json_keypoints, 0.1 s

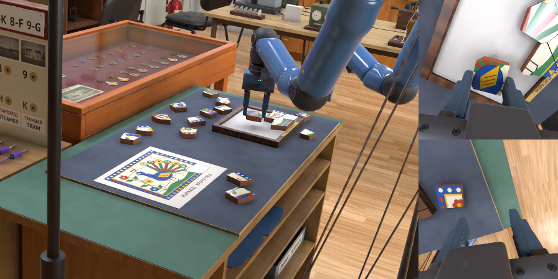R 474 -322 75, 0 0 -100, 17 -99 0, 61. L 508 -12 75, 0 1 -100, -78 -63 0, 46. Base. Camera -601 1404 687, 62 -69 -37, -71 -70 10
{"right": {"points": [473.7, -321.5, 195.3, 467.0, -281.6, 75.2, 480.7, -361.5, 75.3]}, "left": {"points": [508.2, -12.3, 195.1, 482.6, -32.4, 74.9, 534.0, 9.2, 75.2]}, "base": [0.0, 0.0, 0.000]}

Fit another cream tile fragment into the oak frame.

{"right": {"points": [473.7, -321.5, 195.3, 467.0, -281.5, 75.3, 480.7, -361.5, 75.3]}, "left": {"points": [504.7, -51.6, 192.7, 479.9, -65.2, 72.7, 529.7, -38.2, 72.8]}, "base": [0.1, -0.2, 0.000]}
